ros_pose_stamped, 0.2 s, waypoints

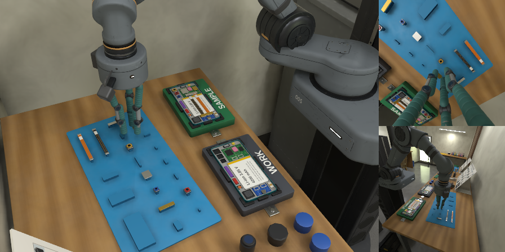R 548 -130 53, 1 1 -100, 100 7 1, 20. Base. Camera 698 519 648, -31 -67 -67, -91 42 0
pose: {position: {x: 0.5485, y: -0.1300, z: 0.0531}, orientation: {x: -0.682, y: -0.731, z: -0.005, w: 0.000}}
gripper: {position: 0.0200}
base: {forward: 0.0000, left: 0.0000, turn_left: 0.000}

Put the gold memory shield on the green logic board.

pose: {position: {x: 0.5025, y: -0.0934, z: 0.0591}, orientation: {x: -0.688, y: -0.725, z: -0.005, w: 0.000}}
gripper: {position: 0.0170}
base: {forward: 0.0001, left: 0.0000, turn_left: 0.000}
